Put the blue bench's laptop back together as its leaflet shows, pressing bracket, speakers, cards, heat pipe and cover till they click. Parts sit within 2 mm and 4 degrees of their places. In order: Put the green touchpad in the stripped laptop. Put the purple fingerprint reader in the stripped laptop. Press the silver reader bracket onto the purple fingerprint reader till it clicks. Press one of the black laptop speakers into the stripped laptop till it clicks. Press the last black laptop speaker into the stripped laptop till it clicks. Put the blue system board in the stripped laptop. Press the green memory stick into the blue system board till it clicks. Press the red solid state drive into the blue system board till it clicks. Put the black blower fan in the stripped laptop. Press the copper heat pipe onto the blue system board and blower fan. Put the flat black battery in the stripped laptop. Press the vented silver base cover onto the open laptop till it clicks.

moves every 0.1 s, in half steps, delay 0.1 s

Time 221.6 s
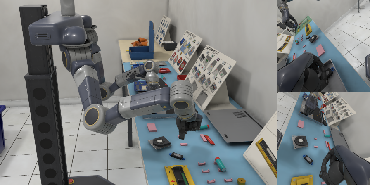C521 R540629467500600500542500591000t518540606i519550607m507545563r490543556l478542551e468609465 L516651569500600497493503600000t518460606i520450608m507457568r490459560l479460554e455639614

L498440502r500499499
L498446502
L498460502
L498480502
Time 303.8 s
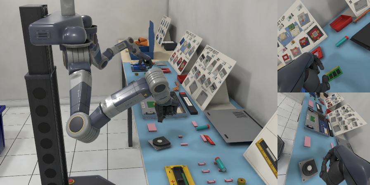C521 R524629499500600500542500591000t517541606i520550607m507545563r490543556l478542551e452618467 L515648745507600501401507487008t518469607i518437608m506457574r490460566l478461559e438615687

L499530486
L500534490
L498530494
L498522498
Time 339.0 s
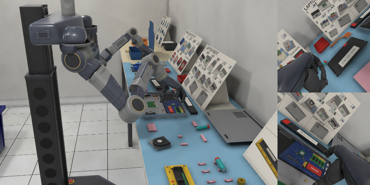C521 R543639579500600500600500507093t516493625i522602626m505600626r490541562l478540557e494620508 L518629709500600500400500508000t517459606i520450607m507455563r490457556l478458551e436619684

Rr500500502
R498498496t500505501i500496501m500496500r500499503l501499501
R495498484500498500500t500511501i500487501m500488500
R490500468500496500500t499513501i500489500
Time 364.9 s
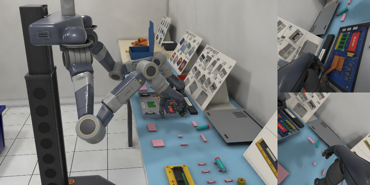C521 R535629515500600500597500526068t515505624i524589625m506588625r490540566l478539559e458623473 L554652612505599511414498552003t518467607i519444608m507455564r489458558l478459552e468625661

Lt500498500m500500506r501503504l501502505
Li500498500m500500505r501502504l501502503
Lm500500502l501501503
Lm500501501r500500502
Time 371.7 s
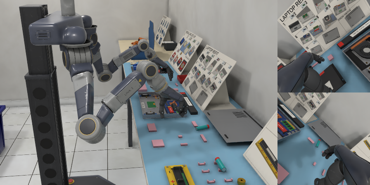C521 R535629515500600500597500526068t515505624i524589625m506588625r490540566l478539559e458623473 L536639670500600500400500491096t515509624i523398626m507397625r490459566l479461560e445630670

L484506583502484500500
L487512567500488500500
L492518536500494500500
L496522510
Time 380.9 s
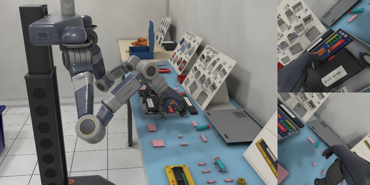C521 R535629515500600500597500526068t515505624i524589625m506588625r490540566l478539559e458623473 L521649601499600502400499493092t515507624i524402627m506399625r490459561l477459554e450639648

L500452502i500497499r500500502l501500501
L500438502t500501500i500496499l501502503
L498444500r500500502l501502503
L498460500r500500502l501501503
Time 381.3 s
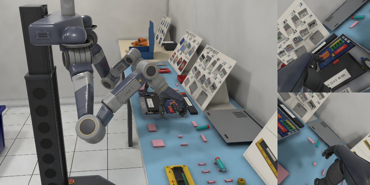C521 R536629515500600500597500526068t515505624i524589625m506588625r490540566l478539559e458623473 L521639601499600502400499493095t515509624i523401626m506397625r490459563l478460556e459635650

L498478502i500498499r500500502l501501502e524486507
Lr500500502l500500502
Ll500500501
hold
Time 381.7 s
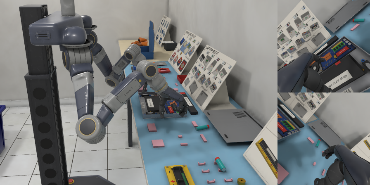C521 R535629515500600500597500526068t515505624i524589625m506588625r490540566l478539559e458623473 L521635601499600502400499493095t515509624i523401626m506397625r490460566l478461559e464632651

B501500500
B508496500
B521489500
B534483500
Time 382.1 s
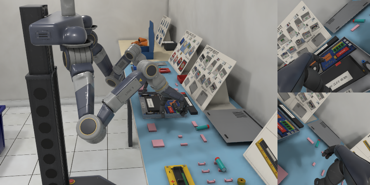C521 R539628514501600499597499526068t515505624i524589625m506588625r490540566l478539559e462623471 L524634600499600501400499493095t515509624i523402627m506397625r490460566l479461559e469632649

B541480500
B542480500
B536483500
B524488500
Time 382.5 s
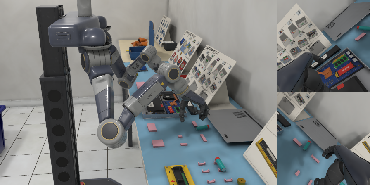C521 R560630506500600500597500526068t515505624i524589625m506588625r490540566l478539559e481623464 L545635592498600502400498493095t515509624i523402627m506397625r490460566l479461559e487632642

B510495500
hold
hold
hold
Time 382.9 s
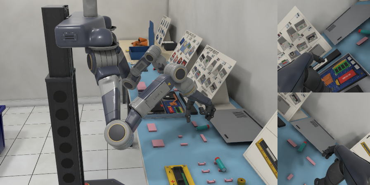C521 R560629506501600500597500526068t515505624i524589625m506588625r490540566l478539559e483623463 L546634592499600502400499493095t515509624i523402627m506397625r490460566l479461559e490633641

hold
hold
hold
hold
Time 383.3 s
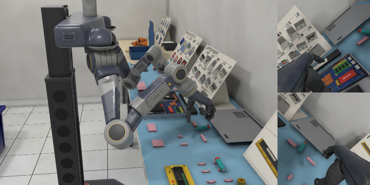C521 R561629505500600500597500526068t515505624i524589625m506588625r490540566l478539559e483623463 L547635592498600502400499493095t515509624i523402627m506397625r490460566l479461559e490632641

hold
hold
R506500500500494498500t500497500i500503500m500504500 L506500490500508498500t500495501i500498499m500504500
R514502501502486496500t500491500i500509500m500509500 L515500477500516496500i500499499m500505500
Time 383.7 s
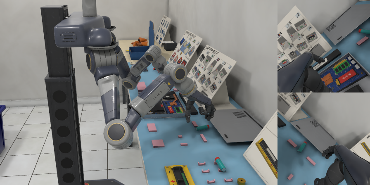C521 R561629506500600500596500527069t515505624i524589625m506588625r490540566l478539559e483623463 L547635591499600502400499494095t515509624i523402627m506397625r490460566l479461559e490632641

R526504501502476492500i500508500 L524498461500528492500t500496500i501498499m500505500
R536504500501468488500 L533498446499538488500i501497498
R546506500501460486500 L541500432499546486500i501496498
R552508499499454484500 L548498426499552484500i500496498
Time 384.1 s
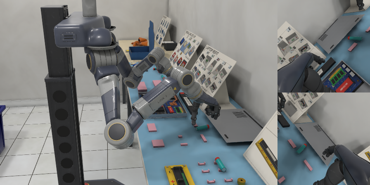C521 R568630506507600502588493546086t515496624i524597625m507597625r490540566l478539559e484622463 L554635581506600502402505518085t515504624i524405627m506403625r490460566l479461559e493631641

R556508499499450482500 L553498429501554484500t500497500i500493498m500501500e536474504
R556508499499450482500 L557498437503554482500t500492501i500495499m500504500r500500499l500500499e538468508
R554508499495452480500 L564500455505554482500t500501500i500497498m500499500r500500501l501500500
R554508499493452478500 L571500475507554482500t500503500m500499500
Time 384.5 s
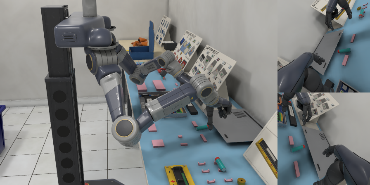C521 R582632505518598505564484576086t515496624i524597625m507597625r490540566l478539559e490619462 L567635566518598500419515556081t515499625i523401626m506405625r490460565l478461559e501625641

R554510499493452480500 L580498492509554482500i500501499m500498500r500500501l500500501
R552510499493454480500 L584500504509552482500
R542516502493462482500 L577506510507544484500i500501500
R530524501493474486500 L561514511505534488500
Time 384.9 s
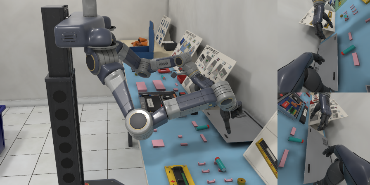C521 R595636505530595510527482594086t515496624i524597625m507597625r490540566l478539559e503612464 L587636564531595498452517586086t515504625i523402625m506403625r490460566l478461560e511614643

R514526501496486492500e516492507 L532522506504518492500
R502524500 L508524502
R498514500 L498516502
hold
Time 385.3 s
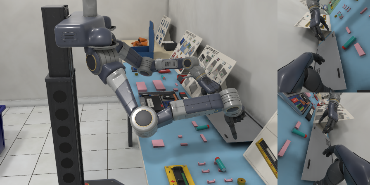C521 R598641505533594510521483596086t515496624i524597625m507597625r490540566l478539559e505612465 L592640565533594497460517590086t515504625i523403625m506403625r490460566l478461560e512613642

hold
hold
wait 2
R496496502
hold
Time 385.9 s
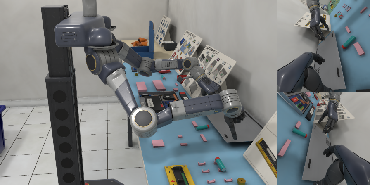C521 R598641505533594510521483596086t515496624i524597625m507597625r490540566l478539559e504612465 L592640565534594497460517590086t515504625i523403625m506403625r490460566l478461560e511614643

hold
hold
R498510504 L498510500500502500500
R498524506 L496524500
R498528506 L496528500
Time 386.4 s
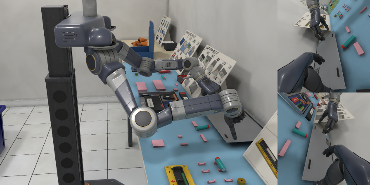C521 R598642505533594510521483596086t515496624i524597625m507597625r490540566l478539559e504613466 L592641565534594497460517590086t515504625i523403625m506403625r490460566l478461560e511614642

R498526502 L498524500
R498524500 L498522500
R498518502 L496520502
R498508502 L498510502
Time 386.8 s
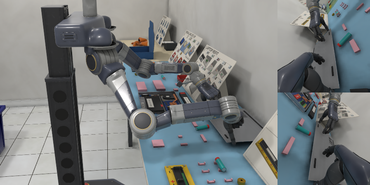C521 R598649506532594510521483596086t515496624i524597625m507597625r490540566l478539559e504615468 L592648565533594496461517590086t515504625i523403625m506403625r490460566l478461560e509617641

R498502502 L498502502
R498498506 L498498496
R496498510 L500498492
R497498512 L500498490
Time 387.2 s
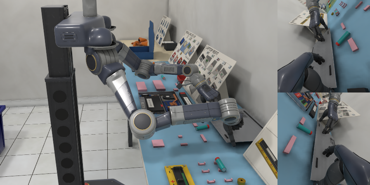C521 R598650506533594510521483596086t515496624i524597625m507597625r490540566l478539559e504616468 L592649564533594496461517590086t515504625i523403625m506403625r490460566l478461560e509617641

R494498510 L498498490e508494498
R488498505 L491498488
R482498495t501504501 L483498485t501495501
R477498489t502505502 L475498481t502493501
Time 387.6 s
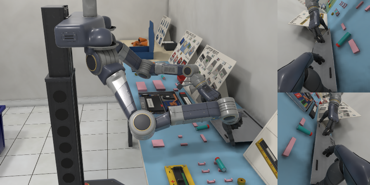C521 R596650507533594510521483596090t513493623i524597625m507597625r490540566l478539559e502617468 L591649562534594497461517590091t513509623i523403625m506403625r490460566l478461560e510617640

R475498489t503506502 L473496481t502492502
R475498487t504507502 L473498483t503491502
R475498489t504508502e483500489 L475498483t503491502
R475498489t504509502e486500491 L477498483t503490502
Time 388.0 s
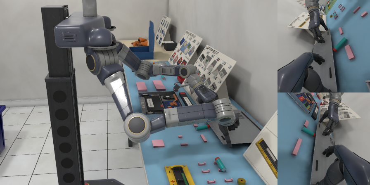C521 R592650504533594510521483596090t513492624i524597625m507597625r490540566l478539559e499618467 L587649559534594497461517590090t514508624i523403625m506403625r490460566l478461560e508618640

R480498491t504510502 L477498483
R488498499t504510502 Lt503490502
R492498502t505509501 Lt505489502
Rt505509501 Lt506488502
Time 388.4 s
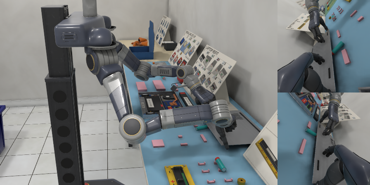C521 R589650502533594510521483596088t513495624i524597625m507597625r490540566l478539559e495619465 L584649557534594497461517590089t512507624i523403625m506403625r490460566l478461560e507619640

Lt507488502
Rt506509502 L492498492t507488502
R490498504 L486498491t508487502
R484498503 L482496491
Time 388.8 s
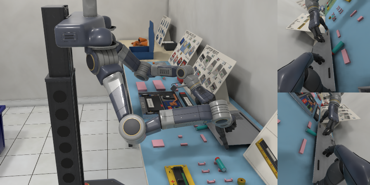C521 R589650501533594510521483596087t514496624i524597625m507597625r490540566l478539559e495619465 L583649557534594497461517590088t512506624i523403625m506403625r490460566l478461560e507619640

R492498498 L488496499t509487502
R504498496 L496498506t509487502
R516494495t506508501 L506496510
R526492499 L517494511t506490501
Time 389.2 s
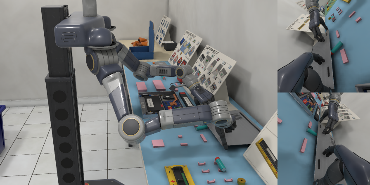C521 R589649500533594510521483596084t517499625i524597625m507597625r490540566l478539559e495619465 L583649558534594497461517590083t517501625i523403625m506403625r490460566l478461560e506620641

R538494504500500500500t502505500 L532494508
R547496510 L544494506t501496500
R551496510t499503500 L552496505t499498500
R553496509t498502500 L554498505t498499500
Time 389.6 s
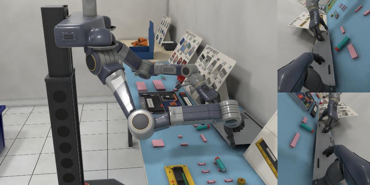C521 R598649500532594510521483596083t519500625i524597625m507597625r490540566l478539559e502615466 L591648560533594497461517590080t520498625i523403625m506403625r490460566l478461560e510617640

R553496509 L552496505t497500501e531470478
R548496508t498501500 L550496506t497500500e529470479
R538496506 L540496504t497500500
R526496507t498500500 L528498505t498501500
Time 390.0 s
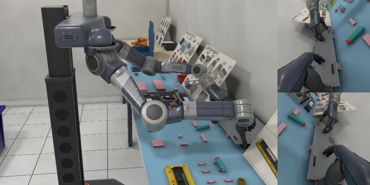C521 R609649502532594510521483596083t517499625i524597625m507597625r490540566l478539559e513609471 L603648561533594497461517590082t517500625i523403625m506403625r490460566l478461560e516610635

R512496503t498499500 L514498503t498501500
R502496502 Lt498501500
Rt499499500 Lt499502499
Rt500498500
